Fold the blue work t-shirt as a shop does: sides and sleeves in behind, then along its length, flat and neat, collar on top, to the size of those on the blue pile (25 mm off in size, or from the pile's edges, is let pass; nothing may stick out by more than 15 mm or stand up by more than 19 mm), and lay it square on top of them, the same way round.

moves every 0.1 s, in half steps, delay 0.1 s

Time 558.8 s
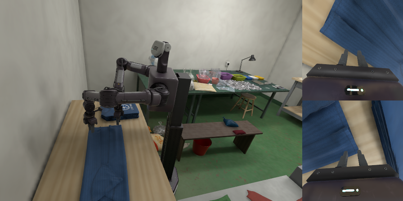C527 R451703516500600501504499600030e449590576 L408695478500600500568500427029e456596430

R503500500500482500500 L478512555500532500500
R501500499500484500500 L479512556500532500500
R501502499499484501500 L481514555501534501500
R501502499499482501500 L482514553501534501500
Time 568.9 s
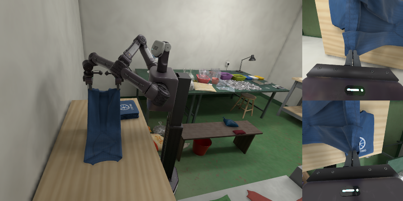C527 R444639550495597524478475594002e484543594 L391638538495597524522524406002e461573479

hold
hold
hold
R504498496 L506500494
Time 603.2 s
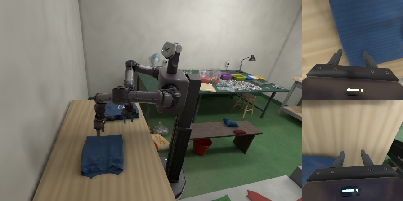C527 R472696510502600493594500533052e468595582 L426699472501600492491492401067e472593431

R491498476497534497506 L490498498497494500500
R489500474499536496500 L490500498497492500500
R489500474499536496500 L489500500497492500500
R489500474497534497500e497510483 L489500500497494500500
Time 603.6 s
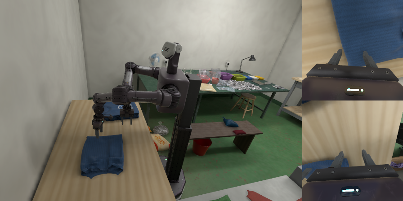C527 R469696504503600491600498507058e467598579 L423700472501600490496490401067e471594435

R489502474497534497500e497512483 L489500500497494500500
R489500474499536496503e496512484 L490500501497494500500
R491500476499536496500 L489500500496494501497
R491502476497534497500 L490500498497492503497
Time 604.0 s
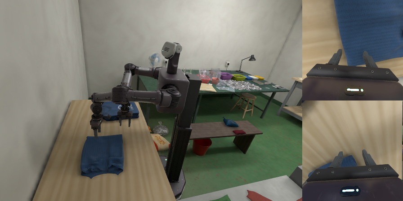C527 R467696499503599489598494480061e467601575 L420700472502599488501488401067e470596438

R491502476497534497500 L489498500499492501500
R491500476499534496500 L487498498497494500500
R490502479499536496500 L489500500497494500500
R492502480497536494500 L492500500497494500500
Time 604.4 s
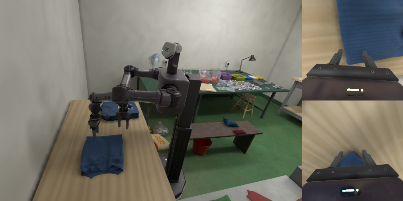C527 R464697493503599487589491455061e466604572 L417700471502599486506486401064e469597442

R492502480497534494500 L490500498496494501500
R493504481499534493500 L489500500496494501500
R493504481499534493500 L489500500497492500500
R493504481499534496500e500512486 L489498500497492500500
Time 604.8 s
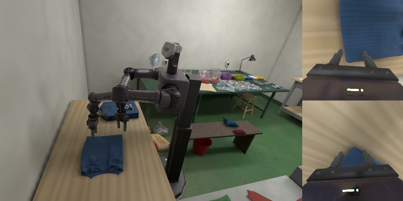C527 R462698489505599485573486433061e467608570 L414701471503599484511484402064e469599446

R493504481499534496500e500508486 L490498498497494500500
R493504481499534493500 L492500500497494500500
R493506481499536493500 L490502498497492500500
R493506484497536494500 L490500498496494501500
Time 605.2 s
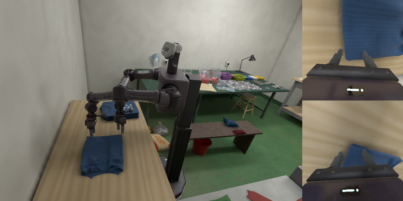C527 R460699485505598483552483416061e467611567 L411701471504598482517482403064e468601451

R493506484497534494500 L490498498496494501500
R495506486500530494500 L493500501497494500500
R496506487499528496500 L494500500497494500500
R497506491499522496500 L496498499499496501500
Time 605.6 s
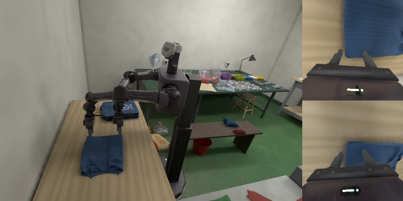C527 R458701481505598480530480407061e467615565 L409701471505598480521479404064e468604457

R499502496500516497500 L499498501
R500500497 L501498499500498500500
hold
L506498500
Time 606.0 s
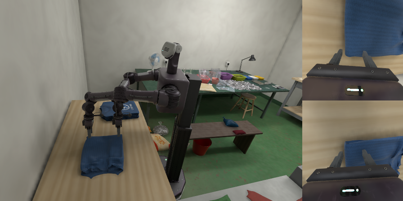C527 R458701480505598480522480405061e468616564 L408701471505598480522479405064e468604458

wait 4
L507498499
hold
hold
L506498500
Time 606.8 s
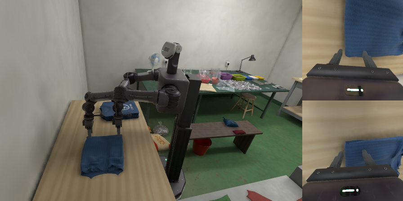C527 R458701480505598480523480405061e468616564 L408701471505598480522479405064e468604458

hold
R503506500500500500505 L506506500
R501522499 L508520500
R501532496 L510532502
R501534496 L506534500
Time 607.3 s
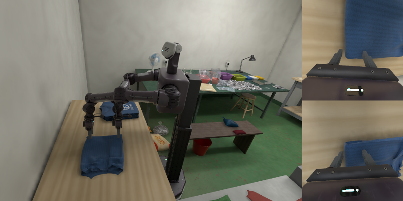C527 R458706480505598480523480405066e468618563 L408706471505598480522479405064e468607458

R501530499e503510492 L504528499
R503522500e502506493 L504522501
R503512500499500501494 L506514500499500501494
R504506501
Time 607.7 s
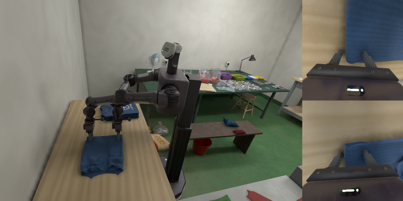C527 R458711479505598480523479405066e468620562 L408711471505598480522479405064e469612461

R501502504500500500488 L507500499500500500488
R500500506 L506500500503500500500
R500500508503500500482 L504500501503500500488
R501502507 L504500501501500501500
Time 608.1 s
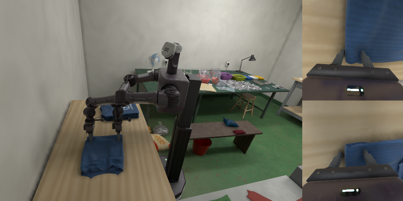C527 R458712480505598481523480405066e468620563 L408711471505598481522480405047e469612461

R501502504504500501477 L507502502504500501496
R501502504507500502500 L506502500507500502500
R501502501508500503500 L504502499508500503500
R501504501508502503500 L506502500507500502500
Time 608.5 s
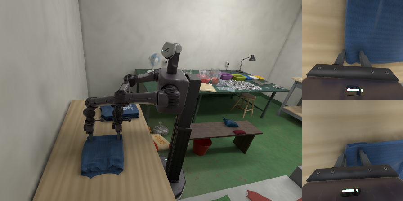C527 R458712481504599485523484404043e469620560 L408712471504599485523484404043e469611456

L506500500504500501500
L504500501
hold
hold
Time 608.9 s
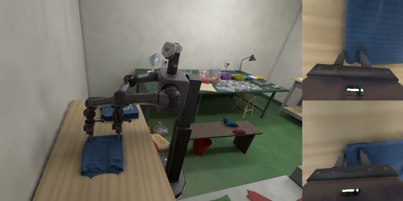C527 R458713481503599487522486403043e469620558 L408713471503599487523486404043e469610454

hold
R503502500500500500495 L506500497500500500495
R503502497499500499490 L506500494499500499490
R503500497497500500500 L506498494497500500500
R503500494496500501490 L506500494496500499490
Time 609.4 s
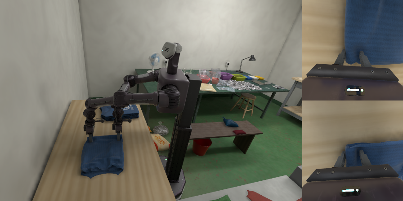C527 R458713480504599486522485404043e469620559 L409713471504599486523485404043e469610455

R503500494494500500500 L504500493496500499490
R504500496496498499490 L504500496494500500490
R503500494494498497500 L506500494494500500500
R504500496493500498494 L507500493493500498494
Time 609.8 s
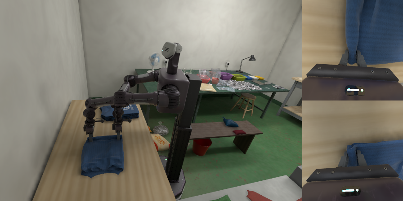C527 R458712479504598482523482404024e469621560 L409713470504598482523482404024e469611457

R506500494493500498500 L506500492492500497500
R504502496493500498494 L506500494492500497494
R504500493490500498500 L507498493490500498500
R504500493490500498492 L507498493492500500493
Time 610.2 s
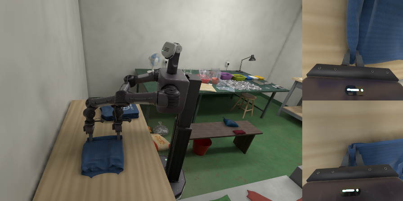C527 R458712478505597477522476406017e469622564 L409712468506597476522476406014e470614464

R504500493494500497492 L507498493494500500493
R506502494499500499493 L509500495499500499495
R504504496500500500494
R503504497500500500494 L507502496
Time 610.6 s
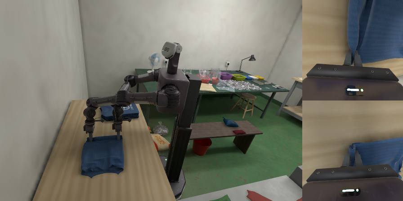C527 R458712477506596473522472406012e469623565 L409712467507596473522472406007e470615465

R503504497500500500494
R504504499500500500494
hold
hold
hold
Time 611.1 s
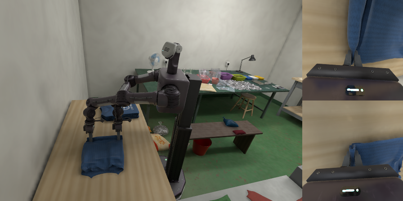C527 R458712477506596473522472406012e469623565 L409712467507596473522472406007e470615465

hold
R501496499 L506494497
R501484499 L506482497
R504470499503500500500 L506468497501500501500
R504456499504500501500e493470493 L507456499503500503500
R503444500504500501500 L507444502504500501500
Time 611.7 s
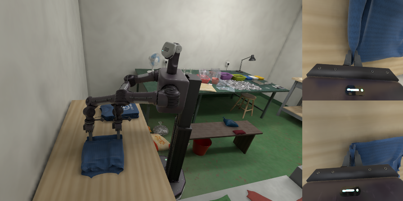C527 R458707477506596474522473406011e468619564 L409707467506596474522473406007e469608459

R503436503504500501500 L506434503506500500500
R501432507506500500500 L504430504504500501500
R501428510 L504428507504500501500
R501426507503498500500e494452500 L504426507
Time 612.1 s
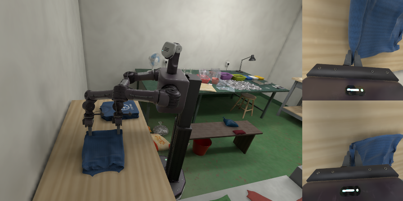C527 R458693478505597478522477405011e467612565 L409693468505597477522477405007e468597452

R501426507504500501500e496434496 L501426507503500500500e506456500
R501426507e499432499 L503426509503500500500e508446511
R501426507e501434504 L504426507e511446517
R500428508e504436507 L503426509e511454526
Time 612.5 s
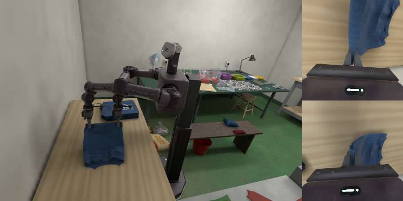C527 R458677479504598480522479405011e466597565 L409677469505598480522479405007e470585452

R500430508e508434506 L501428507e512458527
R501434510e508448506 L501434507e511468526
R500440508e508462506 L504442507e509474524
R501450507e508464503 L503450506e511476528
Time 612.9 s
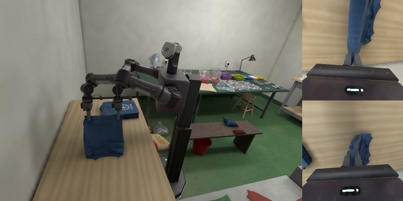C527 R458662481504598480522479405011e468585567 L409662471505598480522479405007e473575456

R501458504e511458500 L501458504
R501468504 L503468503
R503478503 L506478503
R503488503 L504488501
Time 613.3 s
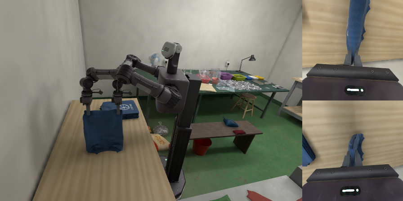C527 R457654482505598480522479405011e470579568 L408654472505598480522479405007e475571459

hold
hold
hold
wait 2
R503496500 L503496500e501500510
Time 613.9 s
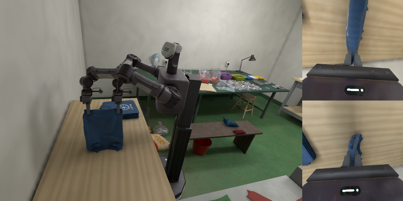C527 R457653482505598480522479405011e470578568 L408653472505598480522479405007e475571459

R503490500 L503490500e501494510
R503480500e500482497 L504478501e498486507
R503468500e500470497 L506468500e497476506
R504456501e500460497 L504458499e498468507
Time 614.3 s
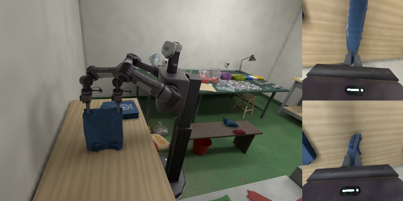C527 R457650482505598480522479405011e470574568 L408650472505598480522479405007e475566459

R504448501e501456499 L504448499e498464510
R501446501e501454499 L506446500e498462510
R501450501e500456497 L504450501e498464510
R503456503e500458497 L504456501e497466508
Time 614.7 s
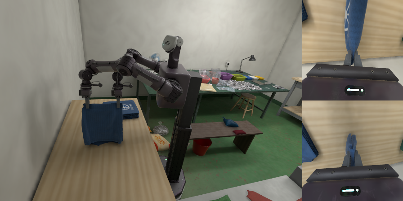C527 R457639482505598480522479405011e470564568 L408639472505598480522479405007e476556459

R504458501e500460497 L503458500e497466508
R503454500e500458497 L504454499e497464508
R503452500e500458497 L506454500e497464508
R504454501e500458497 L506456500e497466508
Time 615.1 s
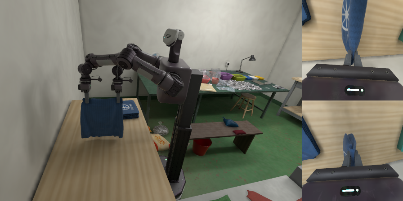C527 R457630482505598480522479405011e470554568 L408629472505598480522479405007e476546459

R504458501e500460497 L506458500e497468508
R501460501e499462499 L504458501e497468508
R501458501e499460499 L504458501e497466508
R503456500e500458497 L504456499e497466508
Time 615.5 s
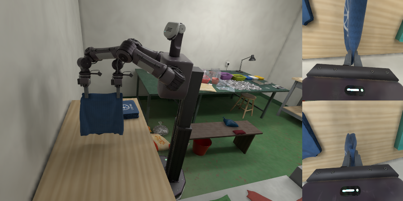C527 R457620482505598480522479405011e470545568 L408620472505598480522479405007e476537459

R504456501e500460497 L504458499e497468508
R504456501e499462499 L506458500e497468508
R504462501e499462499 L506462500e496468507
R503472500e497468497 L506472500e494474506
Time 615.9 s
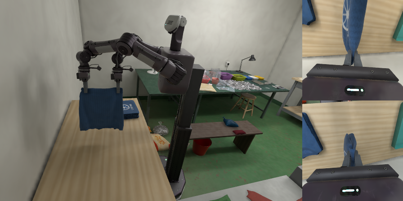C527 R457611482505598480522479405011e470536568 L408611472505598480522479405007e475528459

R503484500e499482499 L506484500
hold
hold
hold
